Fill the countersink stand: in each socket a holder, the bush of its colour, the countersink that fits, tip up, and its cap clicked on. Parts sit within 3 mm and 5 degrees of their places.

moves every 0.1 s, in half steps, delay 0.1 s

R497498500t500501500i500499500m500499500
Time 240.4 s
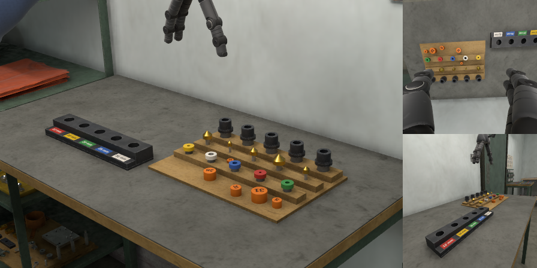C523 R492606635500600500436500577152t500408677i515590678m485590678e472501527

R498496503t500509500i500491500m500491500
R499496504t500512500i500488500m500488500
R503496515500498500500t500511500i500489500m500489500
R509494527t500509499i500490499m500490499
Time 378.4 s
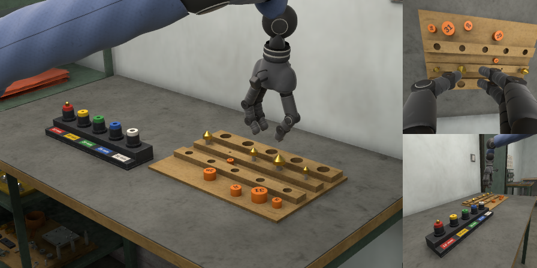C523 R535656614492599508428488569035t500471677i515528678m485528678e496544511

R571498454e501504498
R555504464
R540514475
R520526487
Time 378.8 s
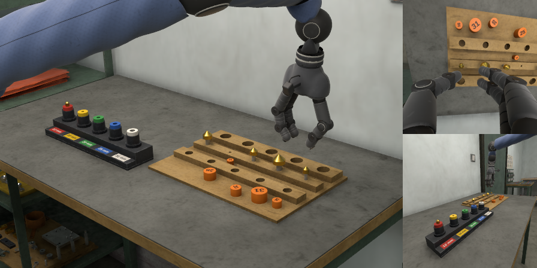C523 R551657605492599508428489569035t500471677i515528678m485528678e496545510

R508534493
R500536497
R497530500e510530500
R496518502e510532497
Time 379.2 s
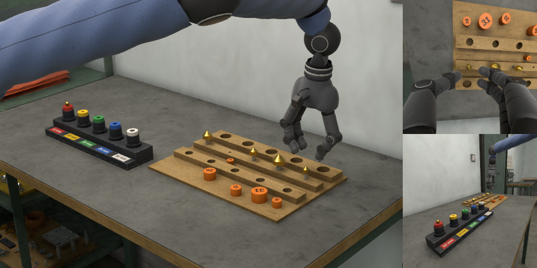C523 R554664602492599507428490569035t500471677i515528678m485528678e498549510

R496510502e508528499
R497500500e506518502
hold
hold
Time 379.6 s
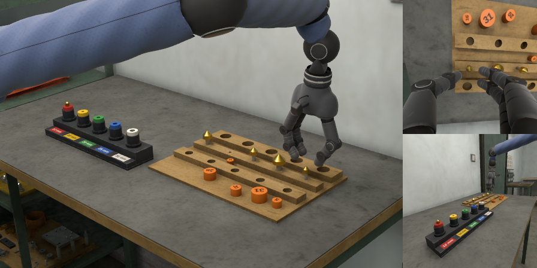C523 R554667603493599507428490569035t500471677i515528678m485528678e499553509

hold
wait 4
R497504500t500505500i500495500m500495500
R497512500
R497522500t500505500i500495500m500495500
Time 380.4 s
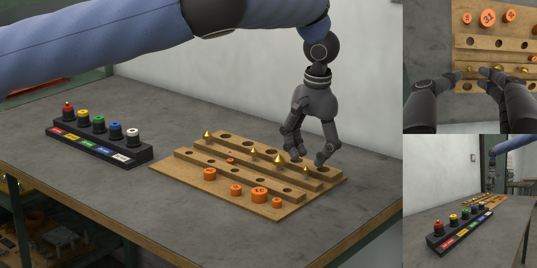C523 R554668603493599507428490569031t500473677i515526678m485526678e499554509

R497524500t500505500i500495500m500495500
R497522500t500505500i500495500m500495500
R497514500t500505500i500495500m500495500
R497506500t500505500i500495500m500495500
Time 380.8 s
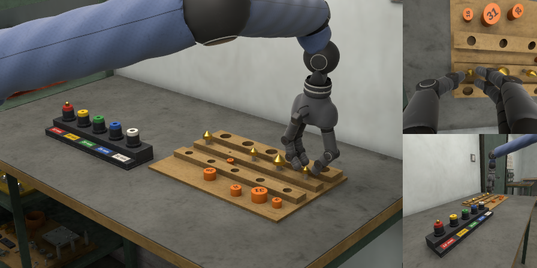C523 R554674603493599507428490569019t500479677i515520678m485520678e500556509

R496500499t500505500i500495500m500495500
R496498499t500505500i500495500m500495500
Rt500505500i500495500m500495500
Rt500499500i500499500m500495500
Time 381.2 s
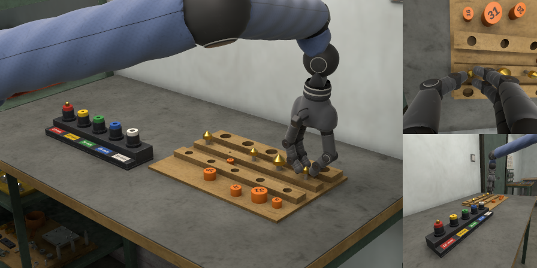C523 R554674602493599507428490569009t500484677i515516678m485515678e500557509

Rt500499500m500495500
Ri500500499m500495500
Rt500505499i500497499m500499499
Rt500508497i500494498m500498498
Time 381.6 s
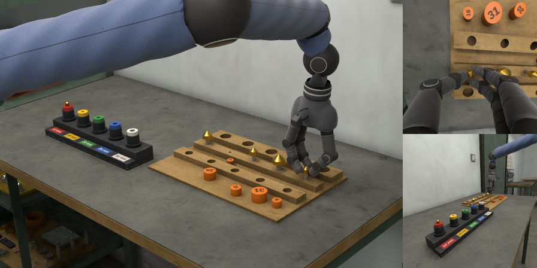C523 R554675602493599507428490569007t500483677i515516678m485509678e500557509

hold
Ri500493498
Rm500499500
hold
Ri500492498m500499500
Ri500492497
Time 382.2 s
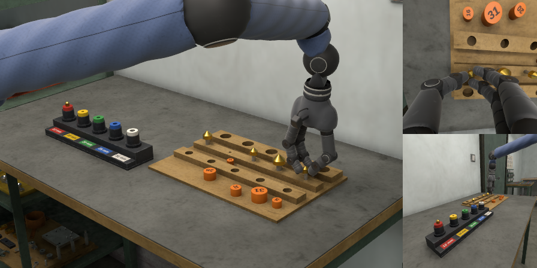C523 R554675602493599507428490569003t500486676i515516679m485507677e500557509

hold
Rt500506498m500499499
hold
Ri500492497
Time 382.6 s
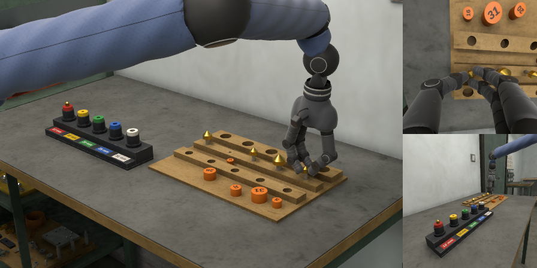C523 R554675602493599507428490569002t500486676i515516679m485506676e500557509

Rm500499500
Rt500507497i500491497
R497492500
R497484500
R495464504
R491446505t500507497i500490496m500499499
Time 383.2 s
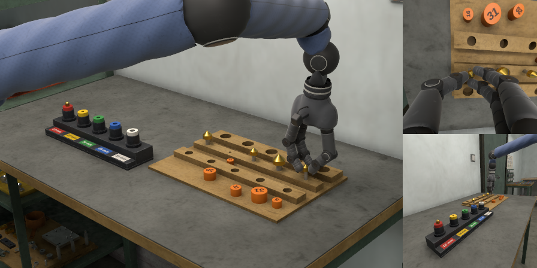C523 R554673602493599507428490569001t500486676i515516679m485505676e500557509

R479430511e491466505
R464424518t500508497
R446422531i500489496m500499500
R428434541t500509496m500499500
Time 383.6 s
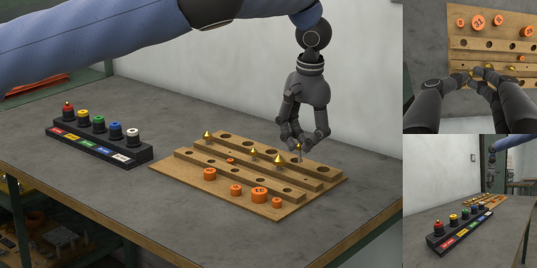C523 R549659606493599508428490569001t500487676i515515678m485504675e498550508

R417456549t500510496i500488496m500498500
R410474554e499486522
R403488557e500490526
R402494558i500487495e502494527
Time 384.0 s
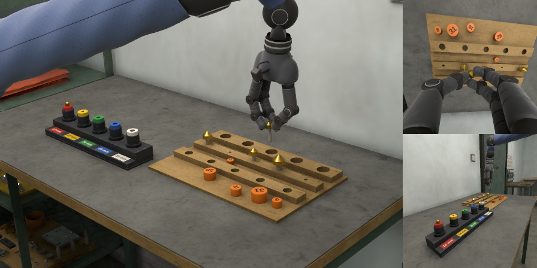C523 R532651616494600507428490569000t500487676i515516679m485503675e496545510

R402498556e504500531
R403498557e504500534
R403498557e504498538
R403496557e503498542
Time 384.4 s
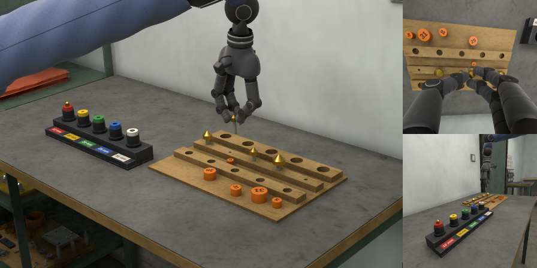C523 R511651628494600507428491569000t500487676i515516679m485503675e497543516

R403496557e503498545
R403496557e502498547
R400498557e500496556
R403498554e499498557
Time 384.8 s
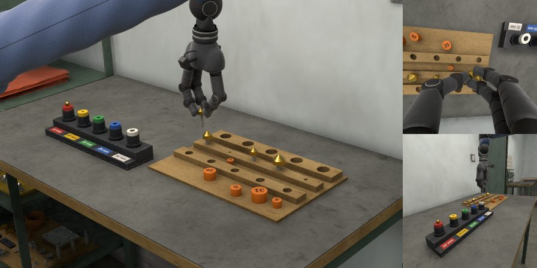C523 R491650640494600507428491569000t500487676i515516679m485503675e497541527

R404498555e498498559
R403498557e496498565
R402496558e493496568
R403496557e492496570
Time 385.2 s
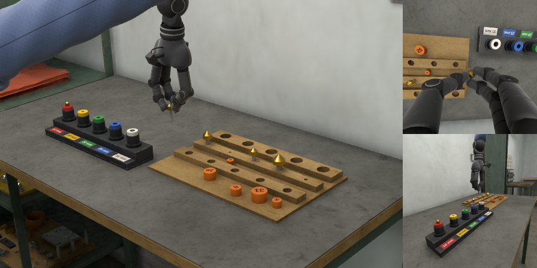C523 R472651652493600507428491569000t500487676i515516679m485503675e495539540

R402498556e489498573
R402498556e487500576
R402498556e483500578
R403496557e480498578
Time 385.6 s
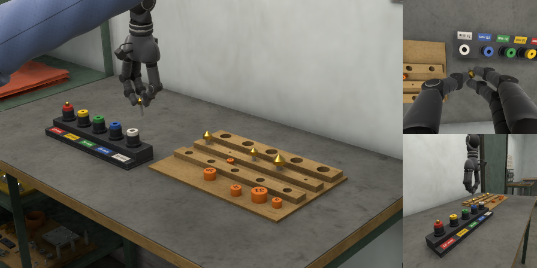C523 R451651664494600507428491569000t500487676i515516679m485503675e492537557

R403496557e476500580
R402496556e474504583
R403500554e471502581
R406498554t500508497i500486494e466500580
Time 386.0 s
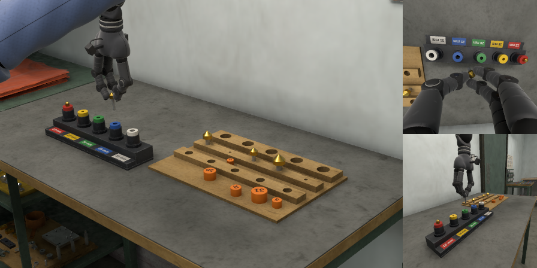C523 R431650676494600507428491569000t500487676i515516679m485503675e486536575

R414498550e467500573
R422496546
R439498534
R456502524
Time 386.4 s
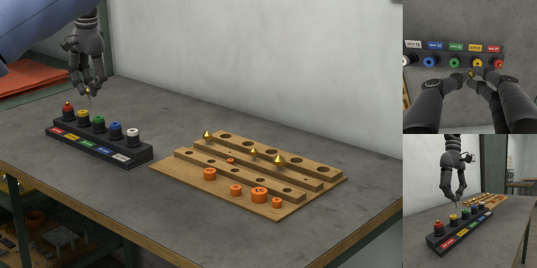C523 R414650686493600507428491569000t500487676i515515678m485503675e478535592

R475506513
R487508507
R493510502
R496510502
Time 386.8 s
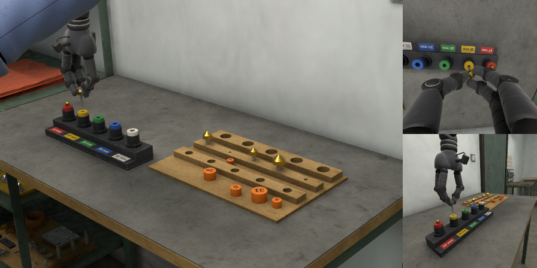C523 R410652689493600507428490569000t500487676i515515678m485503675e476536598

R497508500
hold
hold
R497498500
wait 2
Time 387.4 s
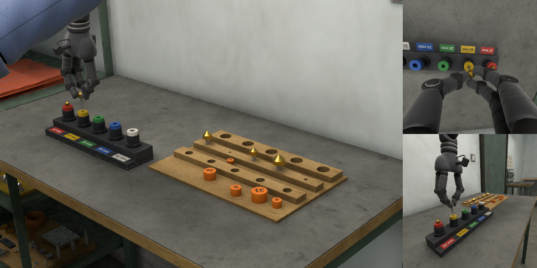C523 R410654689493599507428490569000t500487676i515515678m485503675e476538598

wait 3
R496502499
R496504499
R497506500
R497506500
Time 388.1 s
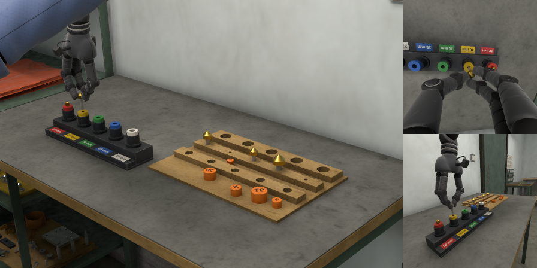C523 R410655689493599507428490569000t500487676i515515678m485503675e476538598

R497508500
R497506500
R497506500
R497506500
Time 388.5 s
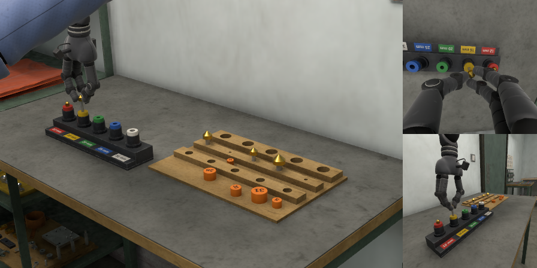C523 R410657689493599507428490569000t500487676i515515678m485503675e477539599

hold
R497500500
hold
hold
hold
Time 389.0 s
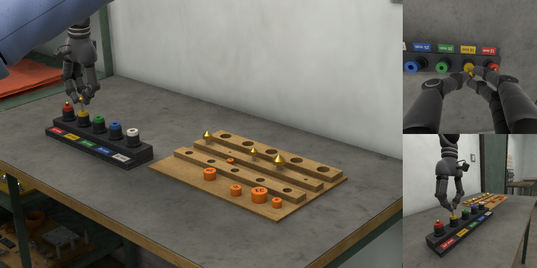C523 R410658689493599507428490569000t500487676i515515678m485503675e477540599

hold
R497500500
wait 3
R498502499502500501500
R498508499503500502500
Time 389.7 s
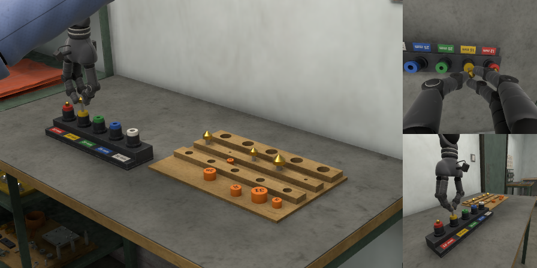C523 R410658689493600507428490569000t500487676i515515678m485503675e477540599

R500516497505500504500e514516488
R500518497505500504500
R498516499
R496512499
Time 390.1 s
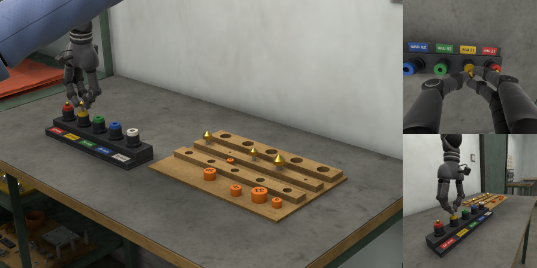C523 R410661689491599510429487569000t500487676i515515678m485503675e479543597

R494506501
hold
R497498500
hold
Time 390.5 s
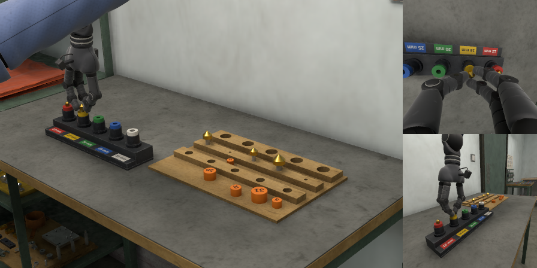C523 R410663689491599510429486569000t500487676i515515678m485503675e480544598

Rt500506497i500490496
R497500500t500502499i500496499
Rt500499500i500501500m500501500
R497498500t500498500i500502500m500503500
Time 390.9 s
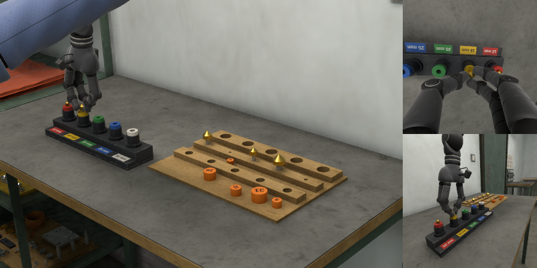C523 R410663689490599510429486569000t500486676i515515678m485503675e480545597

R497494500t500497500i500503500m500504500
R497490500t500496500i500504500m500505501
R497486500t500488500i500512499m500518502
R497474500i500509499m500519502
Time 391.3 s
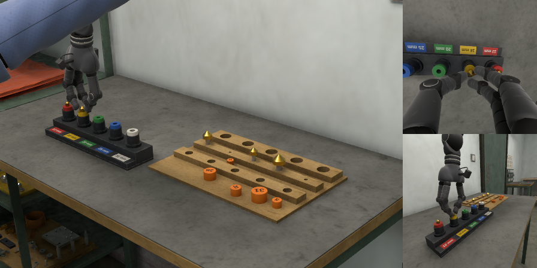C523 R410662689490599510429486569007t500483676i515519679m485506675e480544597

R498464499t500491500m500517502
R506466495
R516476489
R535486481e514492465
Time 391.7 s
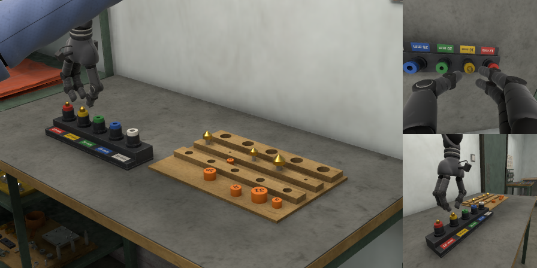C523 R411657688491599510429486569031t500472677i515527678m485525678e480541595

R552494472498500499500m500501500
R569498462i500499500
R583498455498500499500
R591498451e533502422
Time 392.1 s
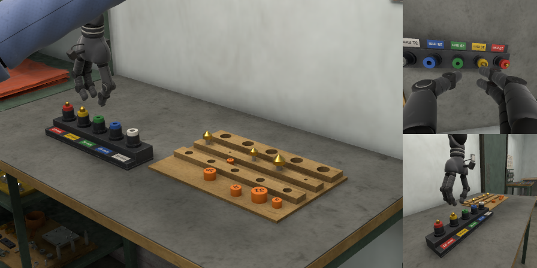C523 R421655682491599510428487569033t500472677i515528678m485526678e484540585

R596498450498500499500e528498421
R593498451497500498500
R593498451
R595498449
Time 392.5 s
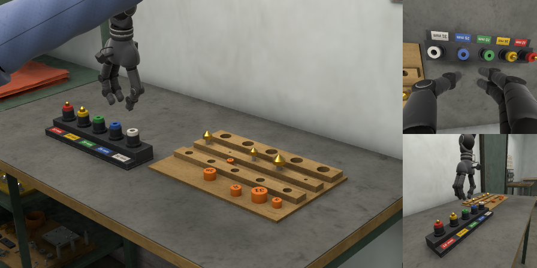C523 R442655672491599509428487569032t500472677i515527678m485527678e491540568

R595498449498500496500e518504428
R597498449e512500431
R593496451e512502436
R595496449497502498500e512506436
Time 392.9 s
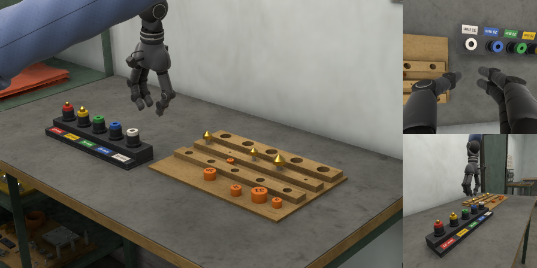C523 R462655661492599508428489568032t500472677i515527678m485527678e495541552

R595498449e510508442
R595498449e507508445
R595496449498500496500
R596496450
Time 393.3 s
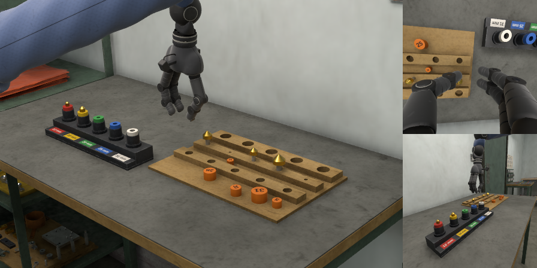C523 R483656650492599507429489569032t500472677i515527678m485527678e497542539

R595498449e503508460
R595498449e502506461
R591496451498500496500e502506468
R588496454e502508474
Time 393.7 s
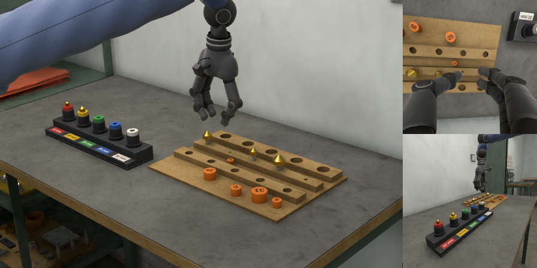C523 R504656639493600507428490569032t500472677i515527678m485527678e497543528

R577498459e502508481
R561506466
R541514476497500498500
R521526489
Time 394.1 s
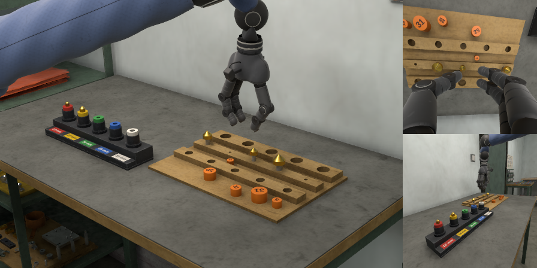C523 R521656630494600506428491569032t500471677i515527678m485527678e498545522

R508536496
R501538498
R498532499
R497518500
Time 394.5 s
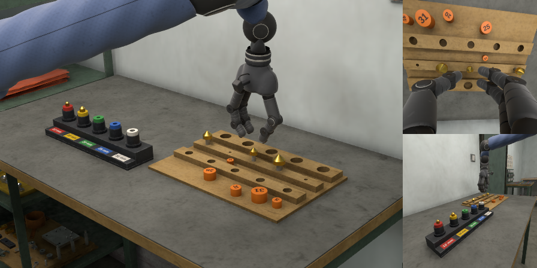C523 R525664628494600505428493569032t500471677i515527678m485527678e499549523

R497508500
hold
hold
R497498500
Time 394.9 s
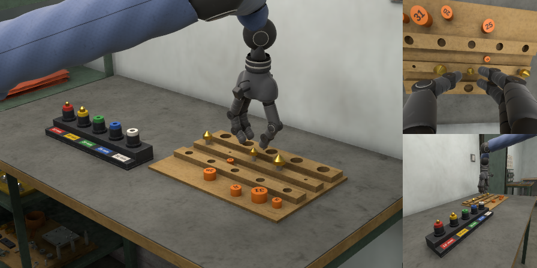C523 R525667628495600505428493569032t500471677i515527678m485527678e500550523

hold
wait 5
R497494500
hold
hold
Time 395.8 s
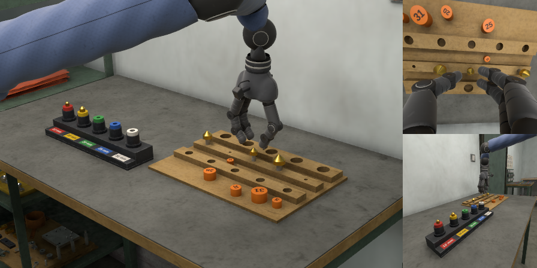C523 R525667628495600505428493569032t500471677i515527678m485527678e500550523

hold
R497506500t500505500i500496500m500496500
R496514502e503508502
R497524500t500505500i500496500m500496500e505514506
R497526500t500505500i500496500m500496500e505514504
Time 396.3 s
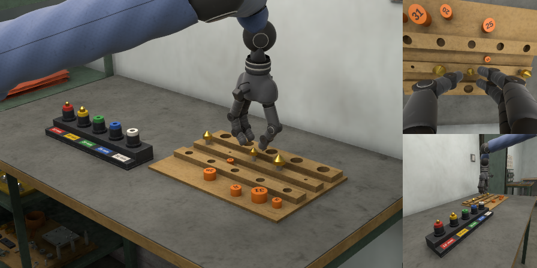C523 R524668629495600505428493569027t500475677i515524678m485524678e500551524

R496524499t500505500i500496500m500496500
R497514500t500505500i500496500m500496500
R497506500t500505500i500496500m500496500
R497502500t500505500i500496500m500496500
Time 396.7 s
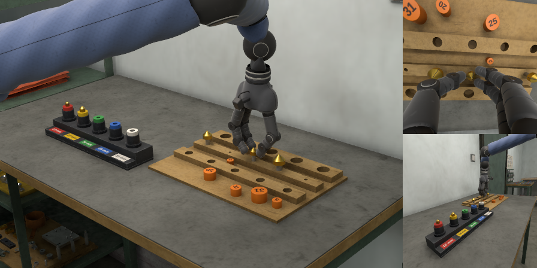C523 R524674628495600505428493569017t500480677i515520678m485520678e501553525

Rt500505500i500496500m500496500
Rt500500499i500496500m500501500
Rt500505498i500497499m500497499
Rt500515493i500490496m500488496
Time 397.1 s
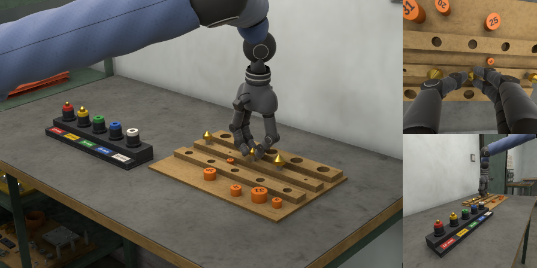C523 R524674629495600505428493569010t500484677i515517678m485517678e501553525

Rt500521491i500486494m500484494
R497492500m500484494
R496484499i500486494
R493464502
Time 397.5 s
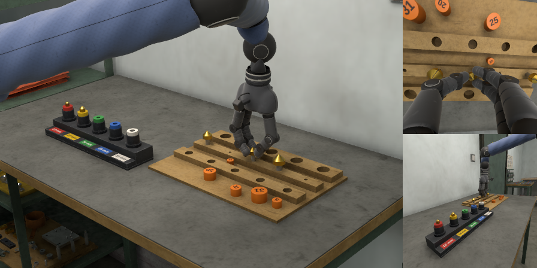C523 R525674628495600505428493569005t500487675i515514677m485516678e501553525

R489444504
R475428509
R461422515e488464503
R439426526500500500500t500519491i500486494m500483493e487462510
